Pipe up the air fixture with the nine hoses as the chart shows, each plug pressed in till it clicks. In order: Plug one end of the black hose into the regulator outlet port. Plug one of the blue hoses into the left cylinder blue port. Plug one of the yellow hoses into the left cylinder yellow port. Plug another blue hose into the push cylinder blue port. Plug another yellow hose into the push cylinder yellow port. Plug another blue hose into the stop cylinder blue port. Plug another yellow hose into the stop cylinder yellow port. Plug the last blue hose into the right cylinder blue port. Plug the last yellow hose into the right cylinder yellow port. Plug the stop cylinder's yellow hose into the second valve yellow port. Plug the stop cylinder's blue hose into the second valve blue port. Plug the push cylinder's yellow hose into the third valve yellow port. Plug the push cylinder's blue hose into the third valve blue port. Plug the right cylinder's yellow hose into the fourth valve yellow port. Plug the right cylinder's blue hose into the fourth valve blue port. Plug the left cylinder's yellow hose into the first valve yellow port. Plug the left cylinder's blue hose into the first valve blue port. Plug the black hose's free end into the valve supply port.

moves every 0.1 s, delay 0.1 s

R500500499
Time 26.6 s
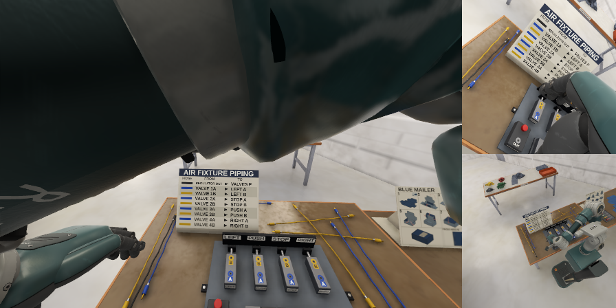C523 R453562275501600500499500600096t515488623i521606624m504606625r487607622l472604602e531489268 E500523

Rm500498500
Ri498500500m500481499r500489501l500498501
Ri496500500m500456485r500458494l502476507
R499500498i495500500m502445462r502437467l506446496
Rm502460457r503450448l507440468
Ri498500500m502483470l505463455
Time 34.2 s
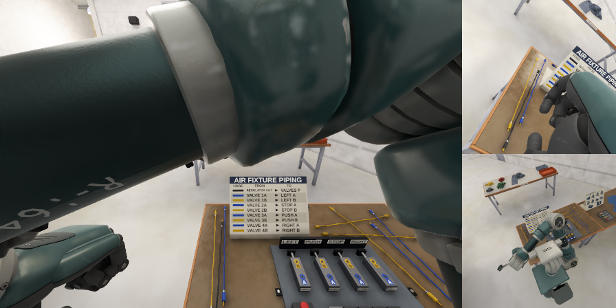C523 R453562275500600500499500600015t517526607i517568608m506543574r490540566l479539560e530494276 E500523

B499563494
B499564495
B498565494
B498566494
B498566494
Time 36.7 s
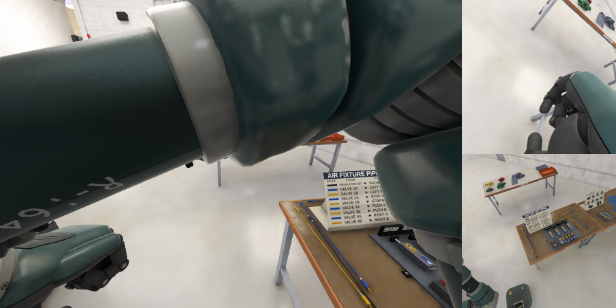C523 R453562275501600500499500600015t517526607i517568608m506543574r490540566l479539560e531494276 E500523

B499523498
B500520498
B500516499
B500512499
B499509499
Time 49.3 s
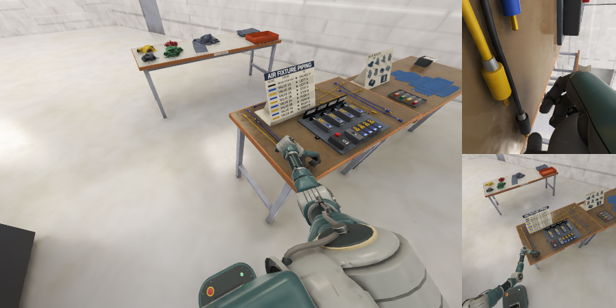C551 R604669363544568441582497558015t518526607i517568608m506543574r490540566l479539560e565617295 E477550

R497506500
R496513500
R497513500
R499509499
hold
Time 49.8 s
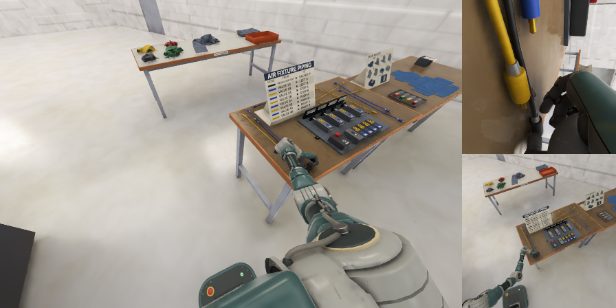C551 R603673363544568441582497558015t517526607i517568608m506543574r490540566l479539560e562617296 E477550

hold
R500503498t502500500
Rt502501500i500499500
R500503498500500501500t502505500i501495500
hold
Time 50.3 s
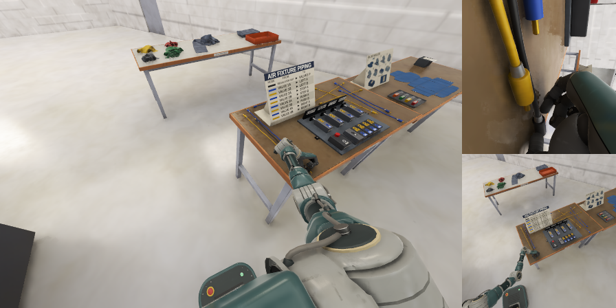C551 R604674364544568442582497558014t516526606i517568608m506543574r490540566l479539560e562616298 E477550

R499503497500499501500i501495500
Ri501495500
Ri501495500
Rt501502501i501495500
Ri501495500
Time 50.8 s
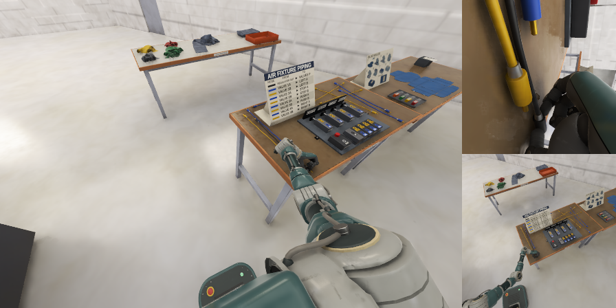C551 R604674364544569442581497558007t517531606i518564608m506543574r490540566l479539560e563617297 E477550

Rt501503500i501495500
Rt501503500i501495500
R498503497t501503500i501495500
Rt501500500i500498500
R498502497t502509495i502490494m500501499r500500498l500500498
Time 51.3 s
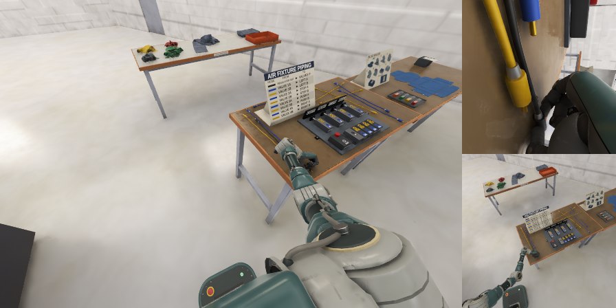C551 R604674364544569442581497558003t517534607i518561608m506543574r490540566l479539560e563617297 E477550

Rt503518489i504482488m500500497r500500497
Rt504522485i505478484m500500497l500500497
Ri505478485m500500497r500500497
Rt504523485i505477484m500500497r500500497l501500497
Rm500500497l502498500
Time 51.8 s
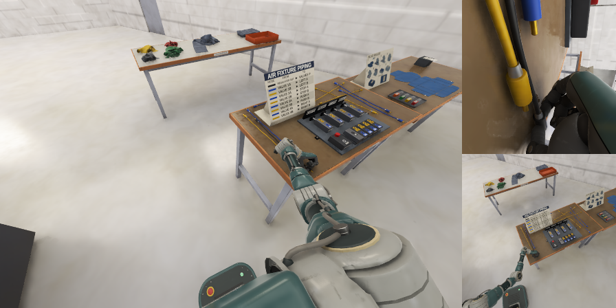C551 R604674364544569442581497558002t517535606i518560607m506543570r491540562l479539556e563617297 E477550

Rl502497501
R499502497
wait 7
R499492496500500501500
R499482494
R501469495503501500500
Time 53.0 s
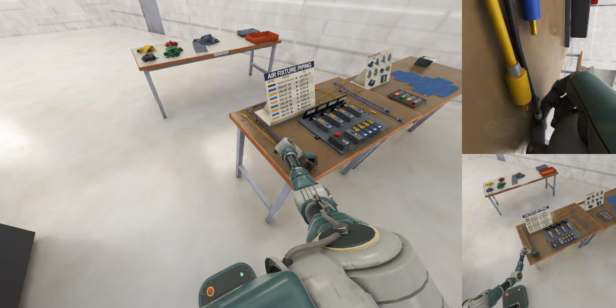C551 R603673363543569442581498558001t517535606i519560608m506543568r491540561l481536557e563617295 E477550

R499462496506502498500
R497460498509502494500e513498493
R497463501511501490500
R497467503512501488500
R496470503512502488500
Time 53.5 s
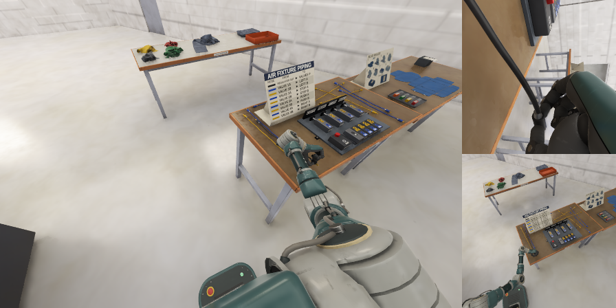C551 R603655363548573451582484556001t518535606i519560608m506543568r491540561l481536557e570618290 E477550

R496470502513502488500
R496471502513502488500
R497472503513502488500
R497473505512502488500e497500504
R499474506512502488500e491502505
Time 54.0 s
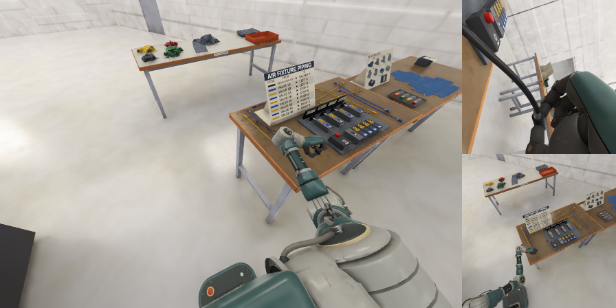C551 R602639366562571467577454545001t518535606i519560608m506543568r491540561l481536557e572618289 E477550

R499475507512502487500e487503506
R501476508511503487500e487501508
R502477509511503487500e486500511
R503477510511503487500e487498512
R502477509511503487500e491495513
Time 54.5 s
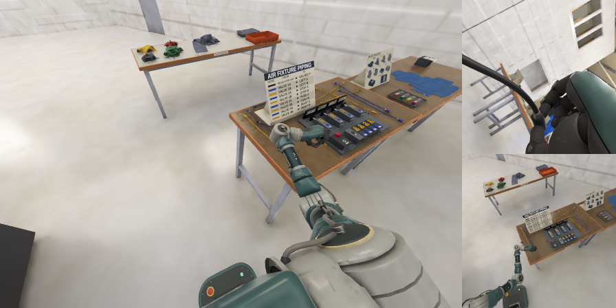C551 R603625371576561478565430529001t518535606i519560608m506543568r491540561l481536557e566619292 E477550

R502477509511503487500
R503477509511503487500
R503476509511503487500
R502476509512503487500
R500475509512502487500
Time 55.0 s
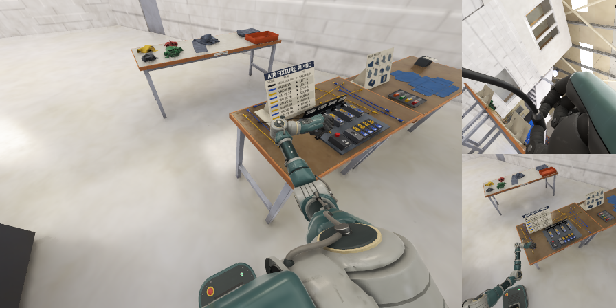C551 R605613377588545484547412509001t518535607i519560608m506543568r491540561l481536557e563615299 E477550

R498472509512501488500
R492465507512497491500e493494510
R484458505511493494500e495499503
R477456501510490497500
R474456499509488498500
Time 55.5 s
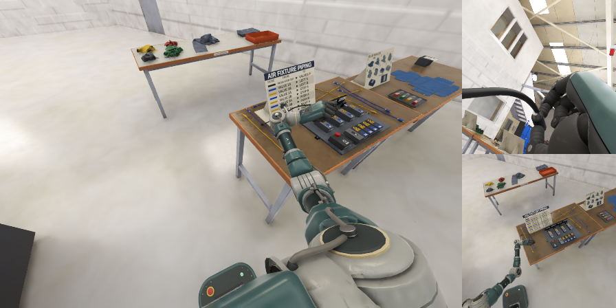C551 R602595382595531495530405489001t518535607i519560608m506543568r491540561l481536557e560611304 E477550

R474458499508487499500
R473458499507486500500
R469462497506485501500
R464468494506484501500
R458477491504484501500
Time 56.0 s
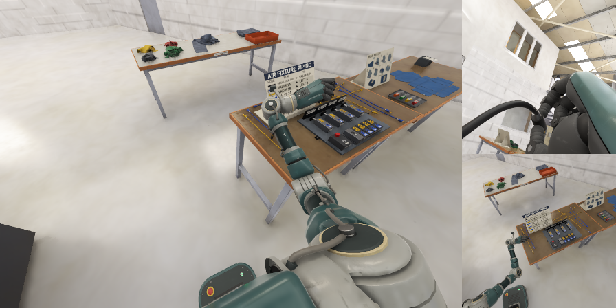C551 R587573384593530523534407484001t518535607i519560608m506543568r491540561l481536557e562612303 E477550

R455485488502483501500
R453491487501483502500
R453493486501483502500e492509493
R453495486501484502500e492508494
R454495486501484502500e490508494
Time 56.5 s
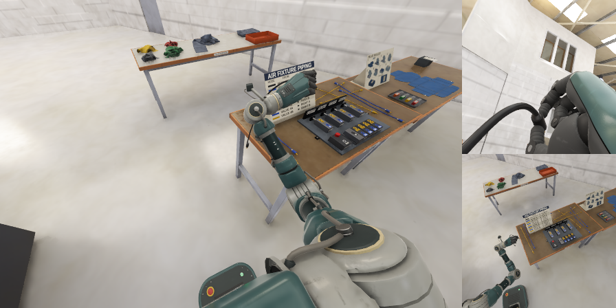C551 R563565379580532552541409492002t518535607i519560608m506543568r491540561l481536557e558617299 E477550

R453495486500483502500e488508495
R453495486500483502500e487507496
R453495486500483502500e485506496
R453495486501483502500e485505497
R454495486501483502500e484505497
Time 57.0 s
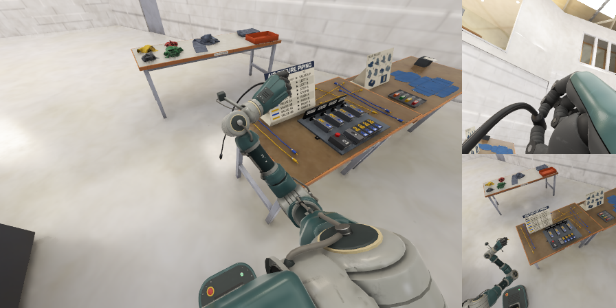C551 R537563373559534574545411505002t518535607i519560608m506543568r491540561l481536557e551621297 E477550

R454495486500484502500e483504498
R454495486500484502500e483503499
R454495487500483502500e483502499
R454495487501483503500e483502499
R454495487501483503500e483501499
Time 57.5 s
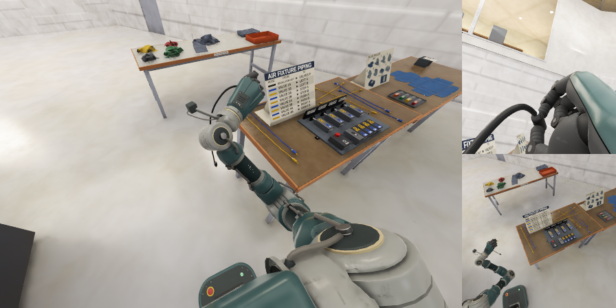C551 R512560366532535588544412519002t518535607i519560608m506543568r491540561l481536557e541623296 E477550

R454495486500483502500e483501500
R454496486500483502500e485499502
R454495487500483502500e488496505
R455495487500484502500e489494507
R455495487500484502500e493490513
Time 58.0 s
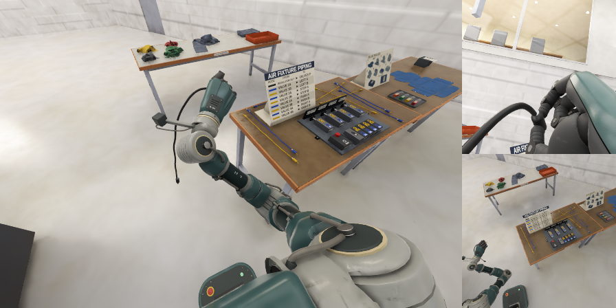C551 R486558360502536593540414532002t518535607i519560608m506543568r491540561l481536557e533622296 E477550

R455495487500483503500e494489514
R459496488500484502500e496487516
R462497489500486502500e495488514
R468497491500489502500e494491509
R473497492500490501500e496491508
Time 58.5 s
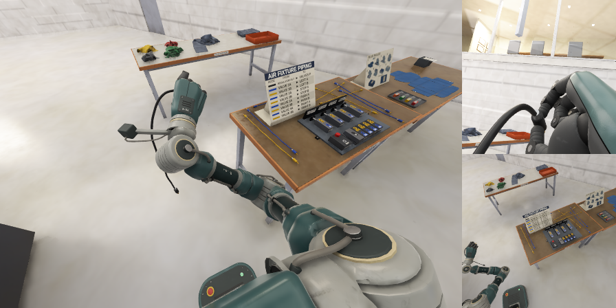C551 R462556354474535590533415542002t518535607i519560608m506543568r491540561l481536557e529616303 E477550

R479497493500492501500e500489512
R486498495500494501500e500492509
R490498496500496501500e499496504
R493499496
R496499497500499500500
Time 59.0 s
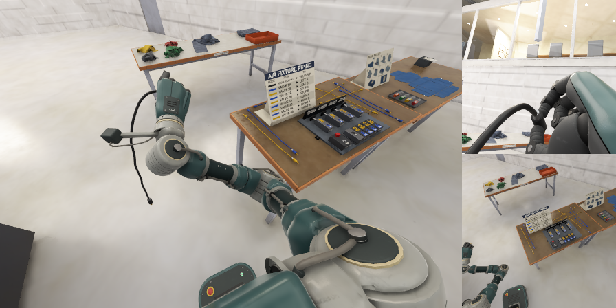C551 R452555351462534586529416546002t518535607i519560608m506543568r491540561l481536557e527612307 E477550

hold
hold
hold
hold
hold
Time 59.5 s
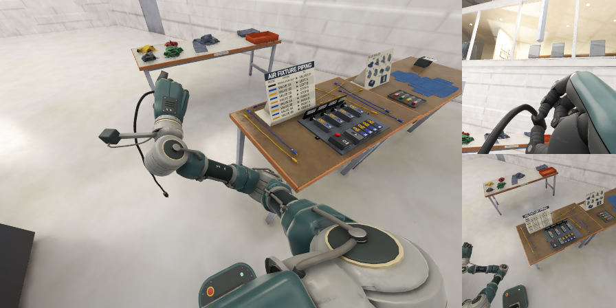C551 R451555351462534586528416546002t518535607i519560608m506543568r491540561l481536557e527612307 E477550

hold
hold
hold
hold
hold
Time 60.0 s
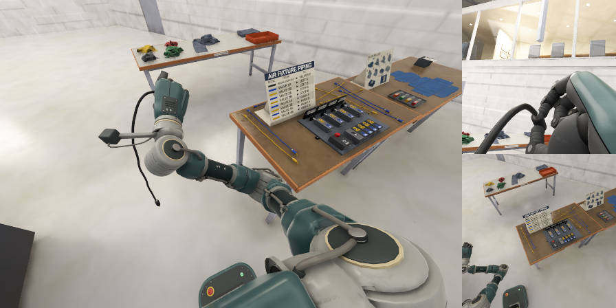C551 R451555351462534586528416546002t518535607i519560608m506543568r491540561l481536557e527612307 E477550

hold
B500498500
B499495501
B498492502
B498489502
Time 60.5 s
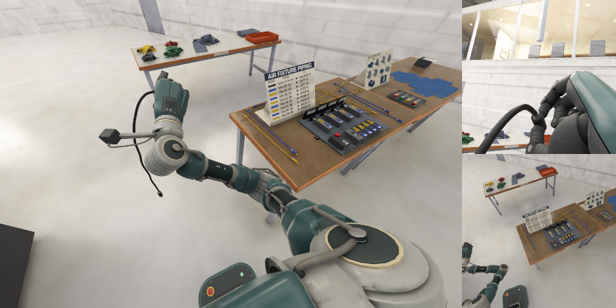C551 R451555351462534586528416546002t518535607i519560608m506543568r491540561l481536557e527612307 E477550

B497487502
B496484503
B496482504
B496479505
B495476505
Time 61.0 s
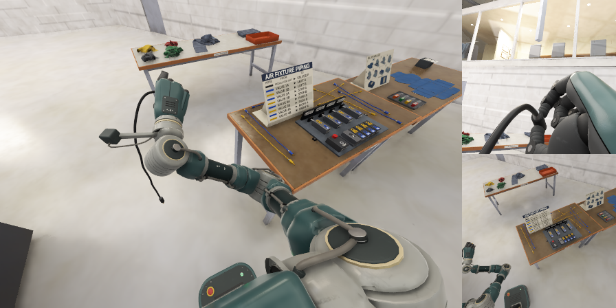C551 R451555351462534586528416546002t518535607i519560608m506543568r491540561l481536557e527612307 E477550

B495474505
B494472506
B494469506
B493466507
B493464507
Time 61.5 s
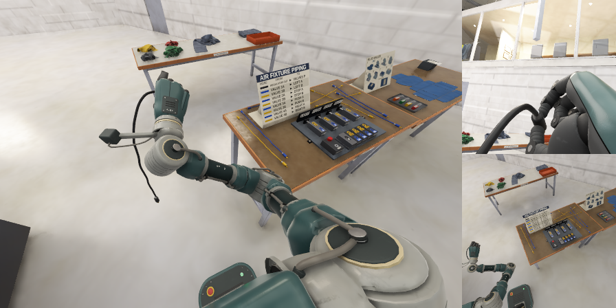C551 R451555351462534586528416546002t518535607i519560608m506543568r491540561l481536557e527612307 E477550

B492462508
B492460508
B491458509
B491456509
B491454509
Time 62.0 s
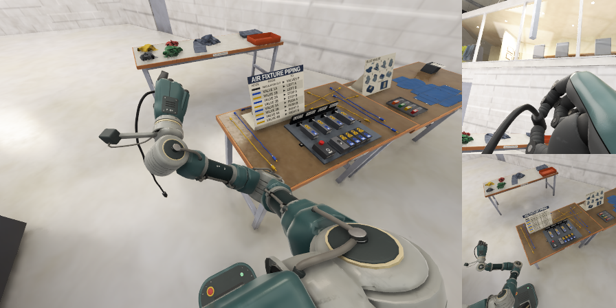C551 R451555351462534586528416546002t518535607i519560608m506543568r491540561l481536557e527612307 E477550

B491452509
B490451510
B490449511
B489447511
B489446511
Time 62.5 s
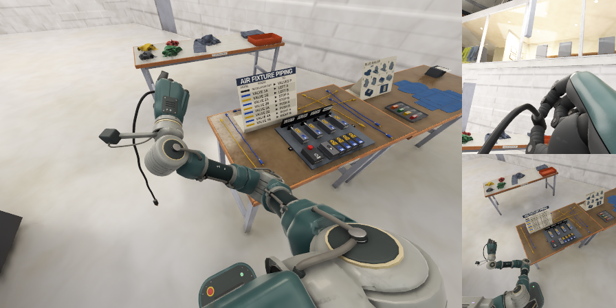C551 R451555351462534586528416546002t518535607i519560608m506543568r491540561l481536557e527612307 E477550

B489445511
B489444511
B488443512
B488442512
B488441512
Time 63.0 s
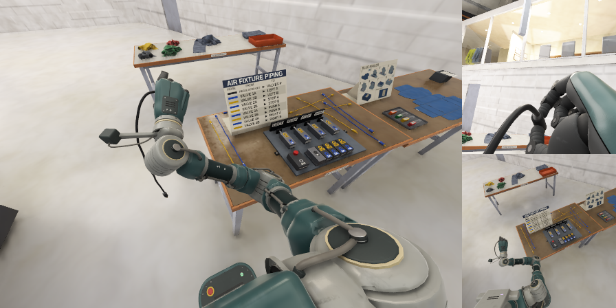C551 R451555351462534586528416546002t518535607i519560608m506543568r491540561l481536557e527612307 E477550

B488440512
B488440512
B488439513
B488439513
B488439513
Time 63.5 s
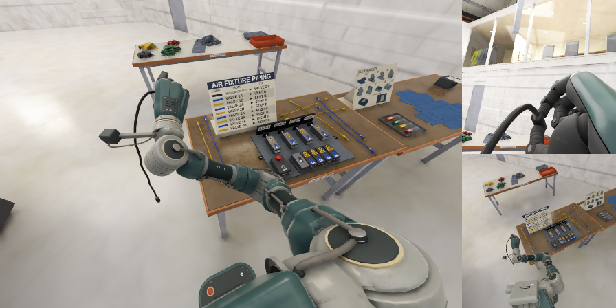C551 R451555351462534586528416546002t518535607i519560608m506543568r491540561l481536557e527612307 E477550

B488439512
B488439512
B488439512
B488439512
B488440512
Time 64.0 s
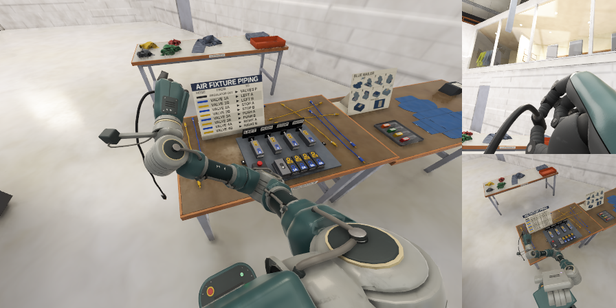C551 R451555351462534586528416546002t518535607i519560608m506543568r491540561l481536557e527612307 E477550

B488441512
B488441512
B488442512
B488443512
B489444512
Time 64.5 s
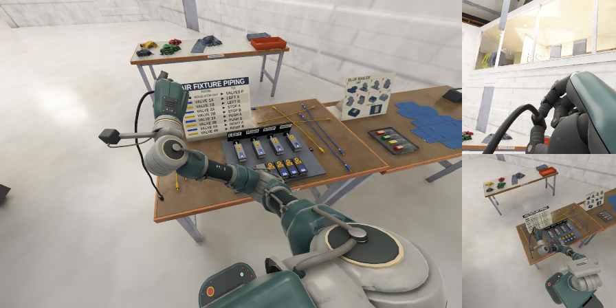C551 R451555351462534586528416546002t518535607i519560608m506543568r491540561l481536557e527612307 E477550

B489445511
B489446511
B490448511
B490450510
B490451510
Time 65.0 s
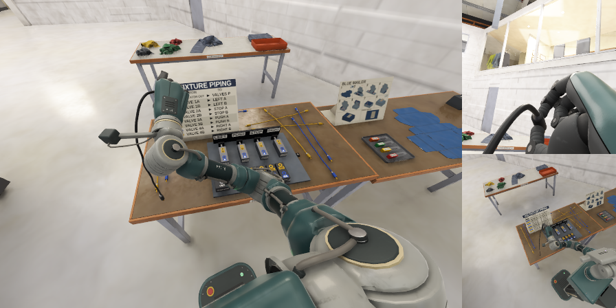C551 R451555351462534586528416546002t518535607i519560608m506543568r491540561l481536557e526612307 E477550

B490453510
B491454509
B491456508
B492458508
B492461508
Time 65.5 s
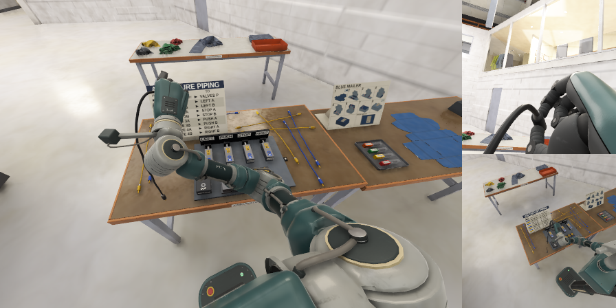C551 R451555351462534586528416546002t518535607i519560608m506543568r491540561l481536557e527612307 E477550

B493463508
B493465508
B493468507
B493470506
B494472505
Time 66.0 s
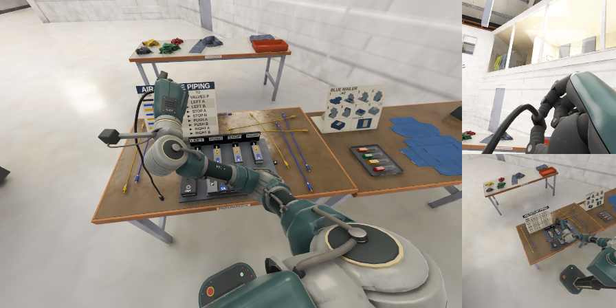C551 R451555351462534586528416546002t518535607i519560608m506543568r491540561l481536557e526612307 E477550

B495474505
B496477505
B496480504
B496483504
B497486503
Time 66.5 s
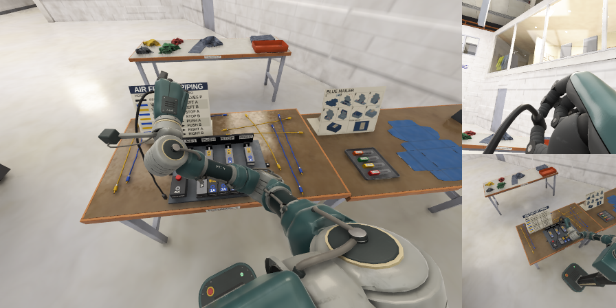C551 R451555351462534586528416546002t518535607i519560608m506543568r491540561l481536557e526612307 E477550

B497488503
B498490502
B499493501
B499496500
hold
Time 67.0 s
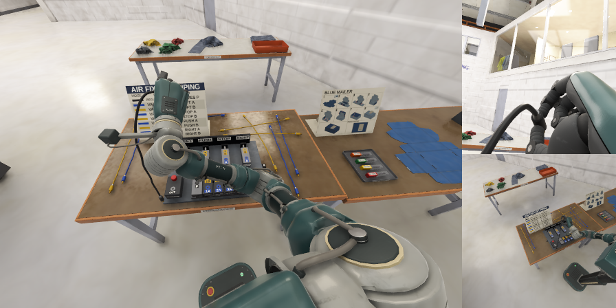C551 R451555351462534586528416546002t518535607i519560608m506543568r491540561l481536557e526612307 E477550

hold
hold
hold
hold
hold
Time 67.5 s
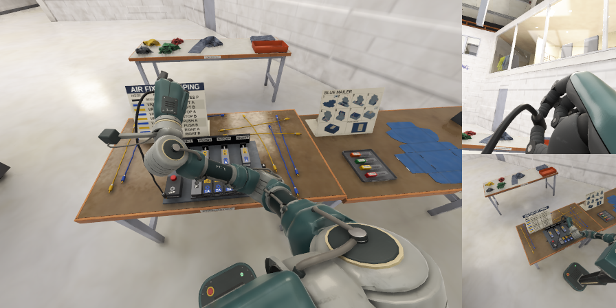C551 R451555351462534586528416546002t518535607i519560608m506543568r491540561l481536557e527612307 E477550

hold
hold
hold
hold
R492503495500497500500
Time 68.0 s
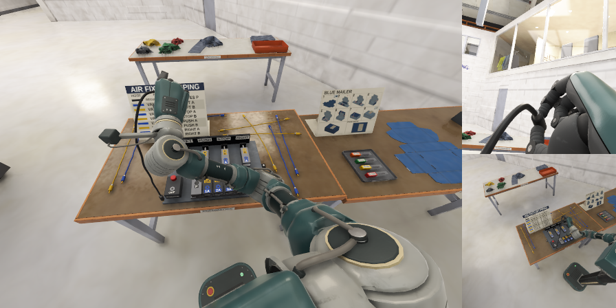C551 R451555351462534586528416546002t518535607i519560608m506543568r491540561l481536557e527612307 E477550

R483507491499494500500
R475510487499492501500
R469513485499490501500e494504495
R464516484499488501500e494503496
R462517483499486501500e493503495
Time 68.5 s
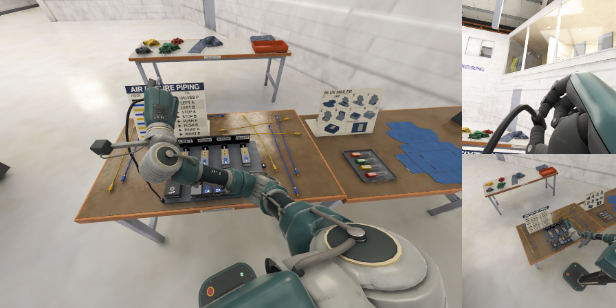C551 R441559346452535580523417550002t518535607i519560608m506543568r491540561l481536557e524614305 E477550

R460518481498485501500e492504494
R460518481498485501500e491503494
R460518481498486502500e491502495
R461520481498486501500e492502495
R465526483497488501500e494504493
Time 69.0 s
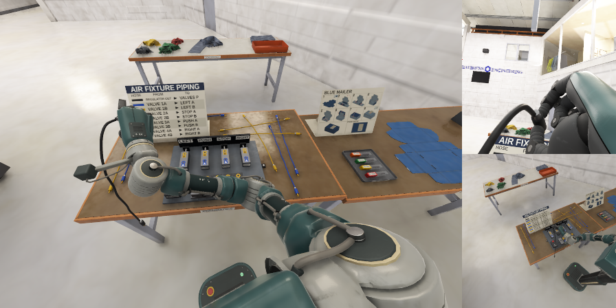C551 R419568336432535564511419557002t518535607i519560608m506543568r491540561l481536557e520616302 E477550

R472534485495490501500e498507490
R483541489493493500500e503511487
R492545492492496500500e507513486
R498548495491499499500e509513485
R500548495490500499500e509512485
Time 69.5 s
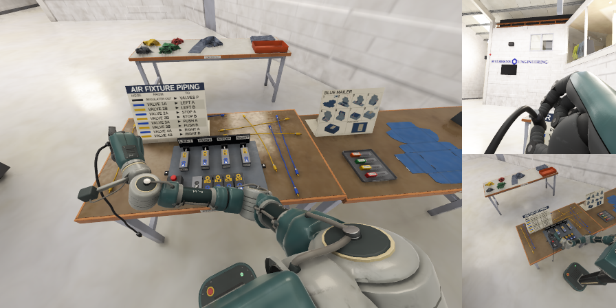C551 R406588329423540549503425566002t518535607i519560608m506543568r491540561l481536557e520621296 E477550

R503548495489500499500e511511485
R507546496488499498500e513511487
R512541497486499498500e517509490
R517535498484499498500e519506494
R521529497483499498500e521503497
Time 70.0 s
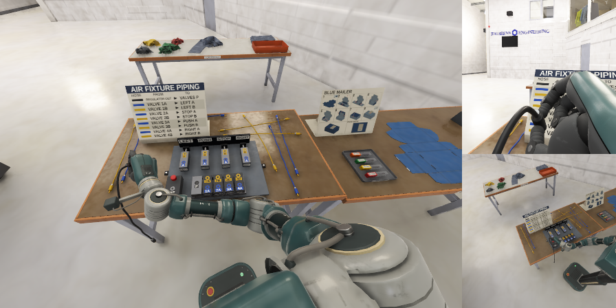C551 R409613327424552538500441580002t518535607i519560608m506543568r491540561l481536557e526627289 E477550

R522526497483499497500e523502500
R523524498483498497500
R523524499483498498500
R527526500483498498500
R530528500484498498500
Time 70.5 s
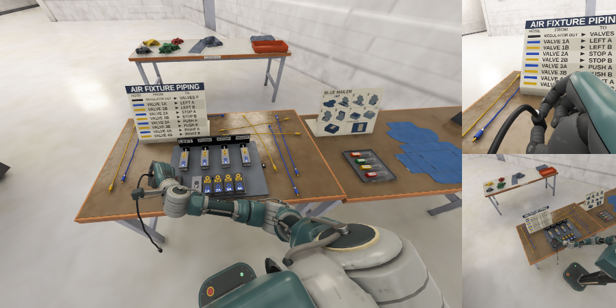C551 R421628326425564518496469595001t517535607i519560608m506543568r491540561l481536557e539628288 E477550

R531528501486498498500e533493504
R529525502488498498500e532491505
R525522502491499499500e527492503
R521518501493499499500
R516514501494499499500
